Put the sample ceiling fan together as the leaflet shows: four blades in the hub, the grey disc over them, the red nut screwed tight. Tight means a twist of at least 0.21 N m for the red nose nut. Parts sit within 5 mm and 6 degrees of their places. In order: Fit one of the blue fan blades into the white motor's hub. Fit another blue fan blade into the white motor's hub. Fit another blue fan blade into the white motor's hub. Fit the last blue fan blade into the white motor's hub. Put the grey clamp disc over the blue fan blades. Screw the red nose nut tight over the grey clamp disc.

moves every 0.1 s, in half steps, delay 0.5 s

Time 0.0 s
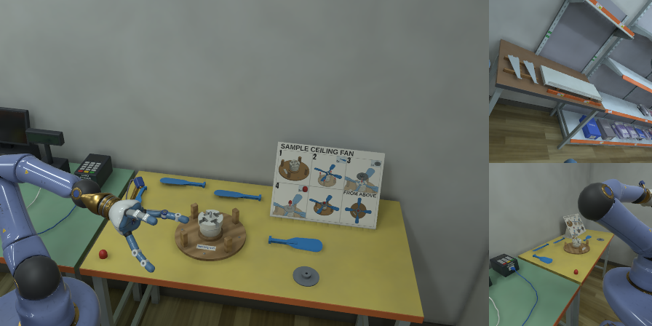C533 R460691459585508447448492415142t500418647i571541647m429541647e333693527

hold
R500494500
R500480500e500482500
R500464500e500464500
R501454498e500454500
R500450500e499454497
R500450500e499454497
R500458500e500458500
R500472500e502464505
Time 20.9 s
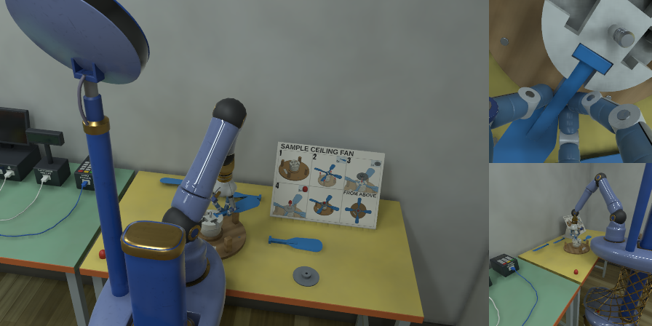C533 R493782601502600504438498579015t500472644i507504647m492504647e496655549

hold
R500490500
R500480500
R500468500
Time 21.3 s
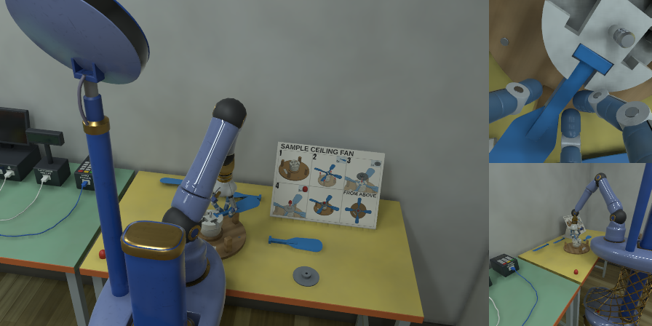C533 R493782601502600504438498579024t500463646i510506647m490506647e496655549

R502462501
R511462494504504500500
R526466489510510498500
R546468482522516494500
R564470477535520488500
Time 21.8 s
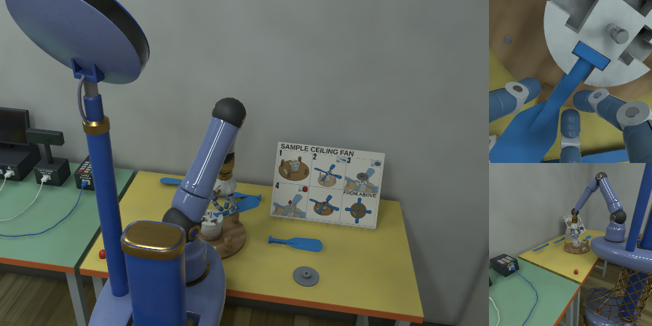C533 R493778601502600504438498579024t500463646i510506647m490506647e495653546

R579472470538526486500
R590480470533532488500
R599492474520536493500
R606506474509540499500
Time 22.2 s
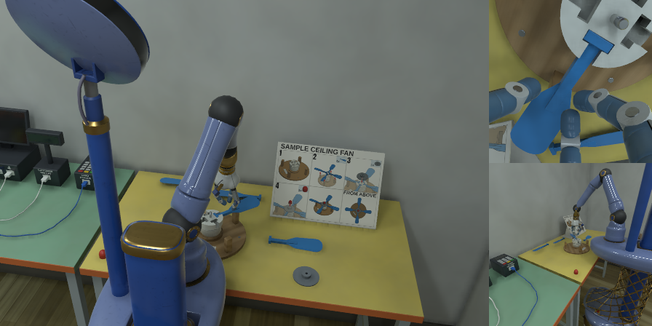C533 R501769598507598516445490583024t500463646i510506647m490506647e493647537

R605528476500542506500
R598546478491540511500
R586560479481538520500e594552524
R570566481471534527500e606568520
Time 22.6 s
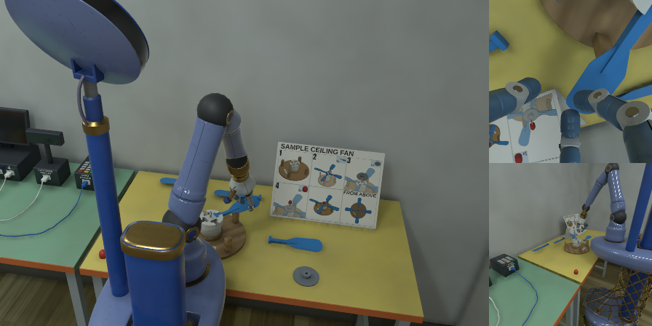C533 R518766594519593532462477590024t500463646i510506647m490506647e488642529

R555568482471528529500e596574524
R541566484476524527500
R526558489484516517500
R515544495492510508500
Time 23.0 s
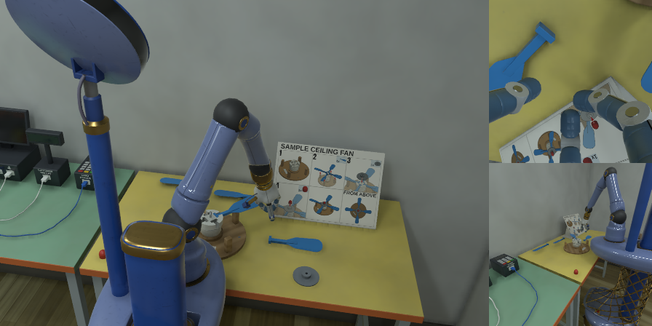C533 R539775588518596520493481598024t500463646i510506647m490506647e503650533

R505524498
hold
hold
hold
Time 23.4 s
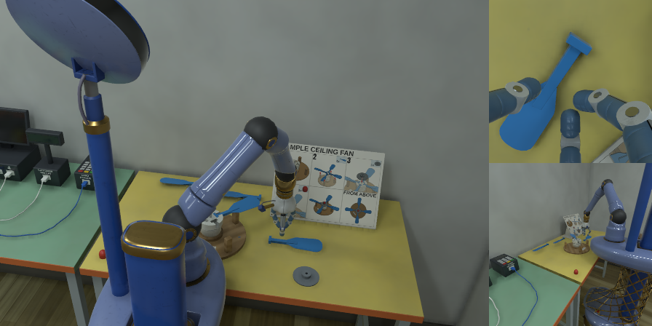C533 R548789585500600501512499599024t500463646i510506647m490506647e521665538

R499512502
R501526503
R501530503499500497500
R500524500
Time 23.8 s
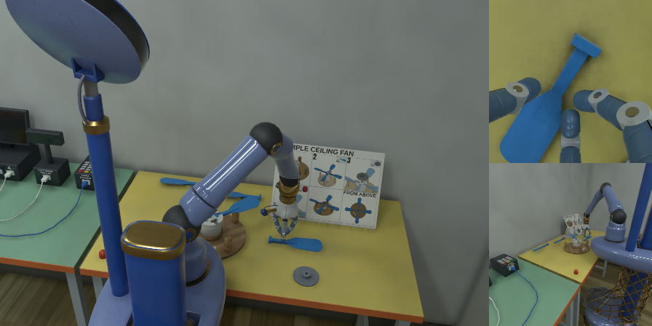C533 R549793584500600500514500599024t500463646i510506647m490506647e522668539

R498520499500500500500
R500516500
hold
R500502500
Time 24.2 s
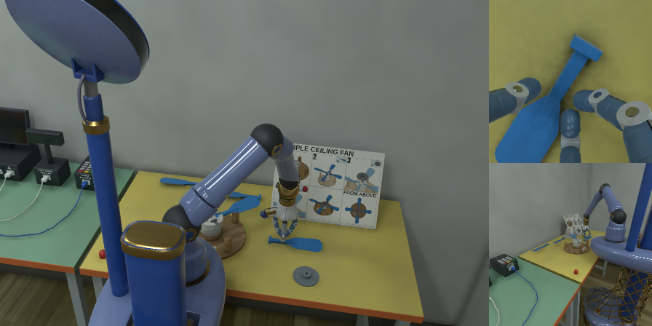C533 R549798585501600500514500599024t500463646i510506647m490506647e523670541

hold
hold
Rt500502501i497498500m503499500
Rt500504501i495497500m505497500
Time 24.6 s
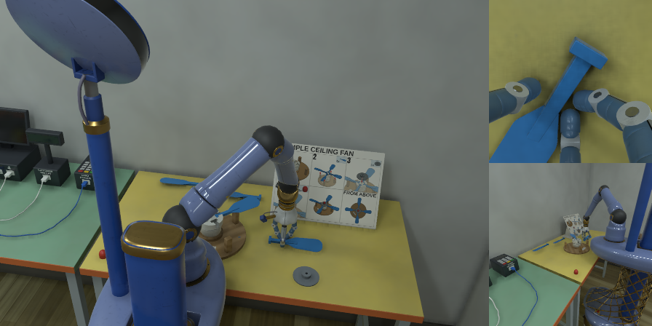C533 R549800585500600500514500599024t500463646i510506647m490506647e524672543

Rt500505500i495497500
Rt500506500i495498500m505497500
Rt500506499
Rt500506500i497499499
Rt500505500
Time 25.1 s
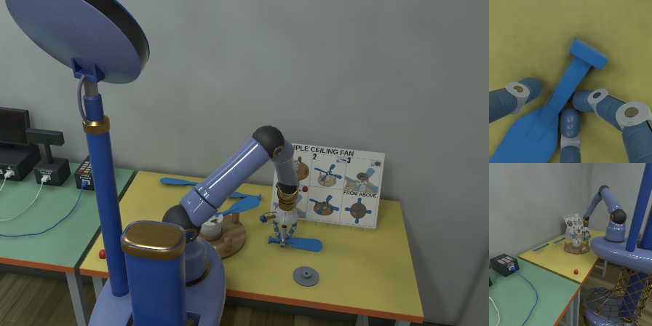C533 R549800585500600500514500599020t500464647i508504647m492505647e524672543

Rt500505500
Rt500505500
Rt500503499i493497497m507497497
Rt500507497i487493492m513493492
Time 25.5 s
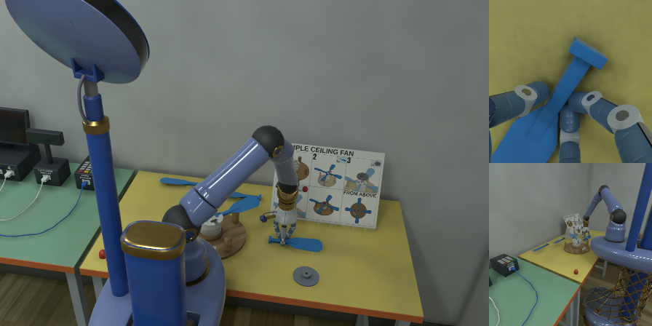C533 R549800585500600500514500599012t500472647i506503648m494503648e524672543

Rt500512494i480490486m520489486
Rt500514494i479489485m521489485
hold
R500496500
R500490500
